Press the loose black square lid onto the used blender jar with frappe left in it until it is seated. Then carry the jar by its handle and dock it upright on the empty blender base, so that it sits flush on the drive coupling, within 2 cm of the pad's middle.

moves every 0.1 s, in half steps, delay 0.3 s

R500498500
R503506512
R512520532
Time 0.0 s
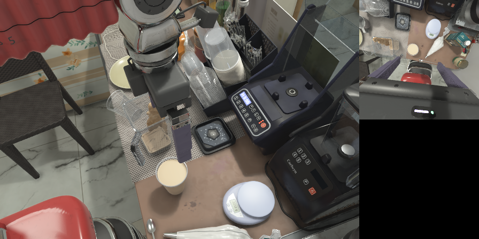C554 R483598320500600500538500408128

R523540556
R532558580
R537568595
R538570602
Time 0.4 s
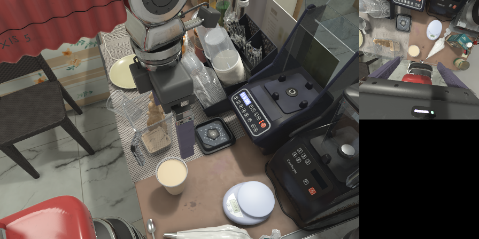C554 R486602327500600500538500408128

R540572603
R540574601
R539578598
R537584593
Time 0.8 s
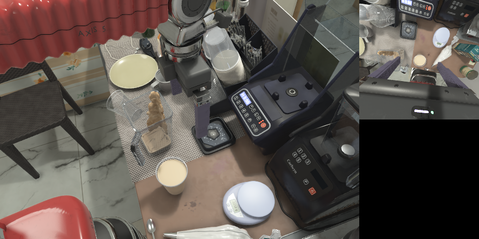C554 R494618348499600499538500408128

R536596582501502498500
R533604569
R529614557
R524620544
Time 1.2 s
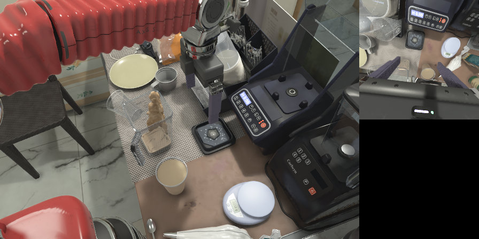C554 R501633365499600499538500408128

R520624529
R518626514
R515620506
R510604502
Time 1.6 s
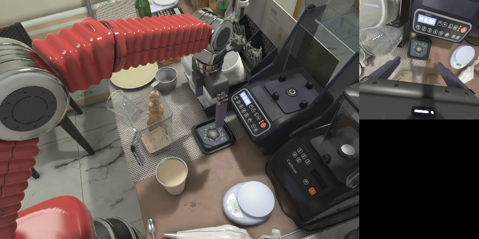C554 R507661377499600499538499407128

R506580501
R506556501
R504530502
R500510500
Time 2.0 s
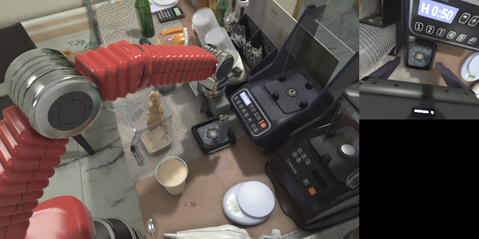C554 R510682378499600499537499407128

hold
hold
hold
hold
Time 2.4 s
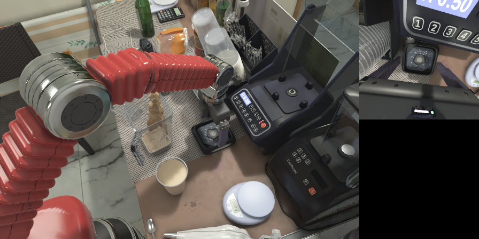C554 R510689378500600500537500407128

R500496500
R500494500
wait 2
R500500500
R503510499
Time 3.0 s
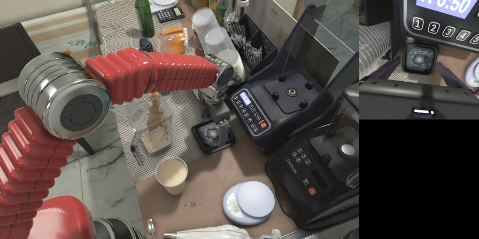C554 R511688378500600500537500407128

R505520498
R504524500
R500520500500500500460
R498512499500500500460
R498506499501500498460
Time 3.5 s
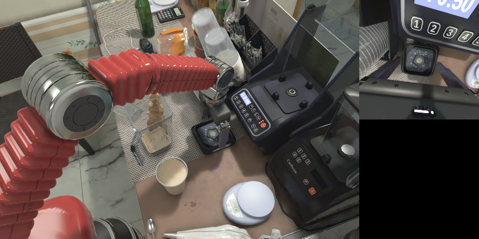C554 R511691378500600500537500407128

R500502500
hold
hold
hold
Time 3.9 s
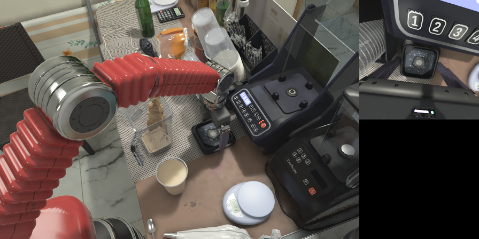C554 R511694378500600500537500407128

hold
R498498499500500500460
R498498499500500500460
R500498500500500500490
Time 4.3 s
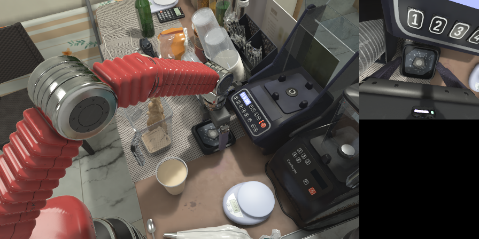C554 R511694378500600500537500407118

R500498500500500500490
R500498500500500500490
R498494499
R493476497
R485452495
R475420493
R469398491
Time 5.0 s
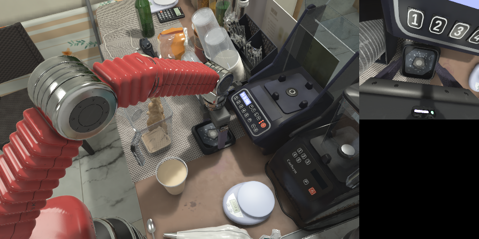C554 R511694378500600500537500407109

R472382490
R479378493499500502500
R485374495499498502500
R486374498499496502500
